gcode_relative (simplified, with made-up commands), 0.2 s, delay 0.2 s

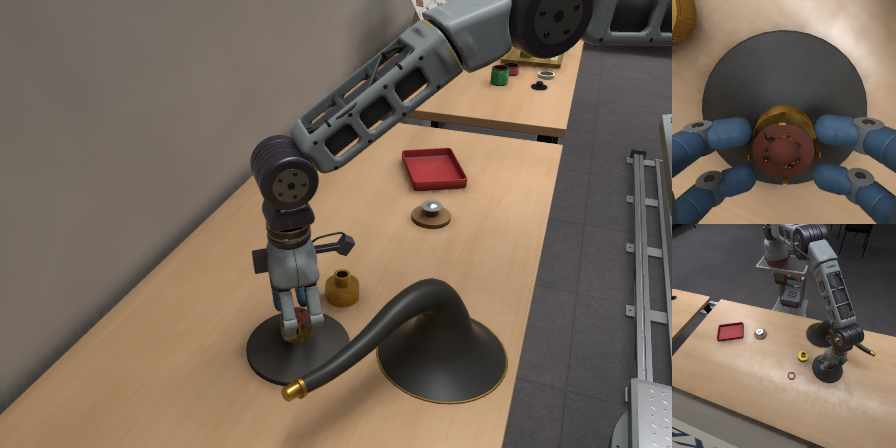R 797 470 57, 0 -1 -100, -59 81 -1, 39, tips 18 -28 131, 18 27 131, -18 28 131, -18 -28 131. Camera 478 1095 677, 31 -78 -54, -93 -36 -2

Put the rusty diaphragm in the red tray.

G91 G1 X0.0 Y0.0 Z0.0 A0.0 B0.0 C0.0 S27.7
M100 (thumb) 0.0 0.9 0.0
M100 (index) 0.0 -1.5 0.0
M100 (middle) 0.0 -1.5 0.0
M100 (ring) 0.0 1.5 0.0
